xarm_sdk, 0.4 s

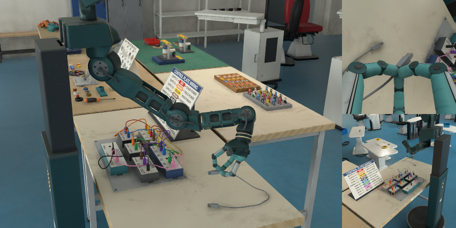R 429 -297 951, -50 25 -83, 2 96 28, 2, tips 0 -11 137, 7 4 134, -8 4 137. Base. Camera -272 -1488 1744, 36 85 -37, 92 -39 0
arm.set_servo_cartesian([429.4, -297.1, 951.4, 161.6, -29.2, -171.8])
arm.set_gripper_position(11)
arm.move_thumb(0.0, -11.3, 136.5)
arm.move_index(6.6, 3.8, 133.6)
arm.move_middle(-7.8, 4.5, 136.8)
base.move(0.0, 0.0, 0.0)

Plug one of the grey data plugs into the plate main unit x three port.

arm.set_servo_cartesian([429.4, -297.3, 985.7, 161.5, -29.3, -171.7])
arm.set_gripper_position(0)
arm.move_thumb(0.0, -5.4, 132.5)
arm.move_index(4.1, 2.1, 132.0)
arm.move_middle(0.2, -0.5, 130.8)
